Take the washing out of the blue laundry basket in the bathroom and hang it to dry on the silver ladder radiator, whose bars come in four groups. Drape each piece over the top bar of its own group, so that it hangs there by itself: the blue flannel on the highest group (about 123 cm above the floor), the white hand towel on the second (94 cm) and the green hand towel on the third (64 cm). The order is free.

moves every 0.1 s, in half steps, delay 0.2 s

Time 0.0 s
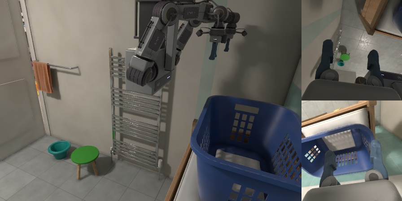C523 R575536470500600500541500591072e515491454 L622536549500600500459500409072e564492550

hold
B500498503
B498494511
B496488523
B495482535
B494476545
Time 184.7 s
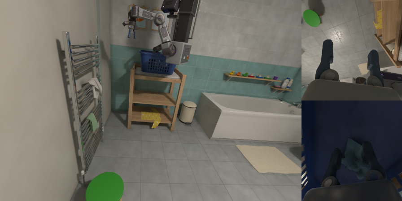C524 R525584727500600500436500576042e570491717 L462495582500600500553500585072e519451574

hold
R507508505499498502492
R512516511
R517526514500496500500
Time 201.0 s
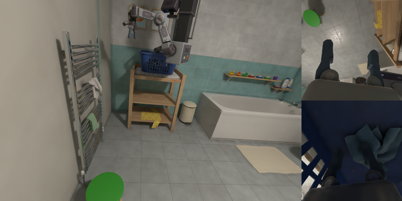C524 R530587721500600500490500599036e575495722 L462495582500600500553500585072e519451574

R501528498
R500526500
R502522501
R500514500
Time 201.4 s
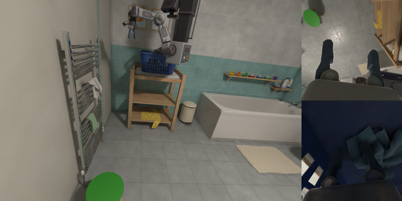C524 R530592721500600500490500600036e574498722 L462495582500600500553500585072e519451574

R500506500
hold
R500502500500500500464
hold
hold
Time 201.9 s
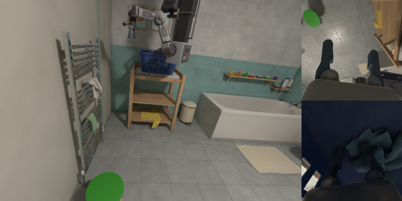C524 R530594721500600500490500600036e573500722 L462495582500600500553500585072e519451574

hold
hold
hold
hold
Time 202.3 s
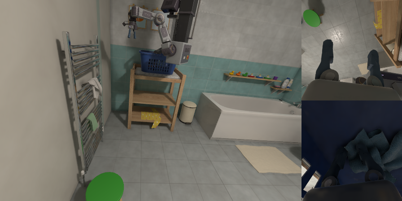C524 R530594721500600501490499600020e573500722 L462495582500600500553500585072e519451574

hold
hold
hold
hold
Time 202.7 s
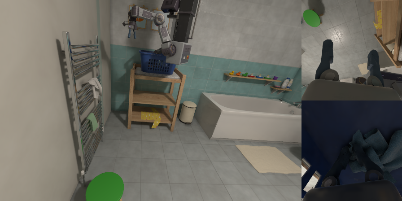C524 R530595721500600500490500600003e573500722 L462495582500600500553500585072e519451574

hold
R501488503
R503472507502498501500
R504444515506494502500e524468507
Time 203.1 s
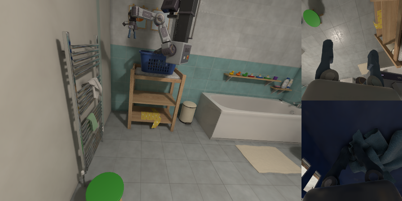C524 R530595721500600500490500600003e573500722 L462495582500600500553500585072e519451574

R505420521508490503500
R508400524509486501500
R506390526512486501500
R508386527512486501500
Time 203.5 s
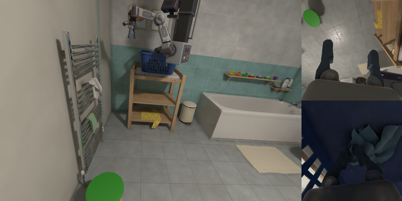C524 R531586723499600503487497599003e577495723 L462495582500600500553500585072e519451574

R508386527513486502500
R505384525513484502500
R503384521514484505500
R499380519515482506500
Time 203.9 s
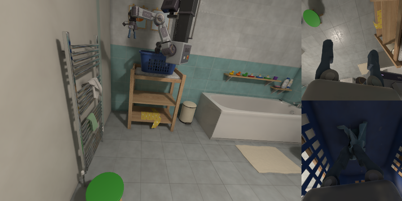C524 R533564728496599511478489597002e584484722 L462495582500600500553500585072e519451574

R496378517519480508500
R493374514522476510500e536434462
R489372509523476513500
R487368505526474515500
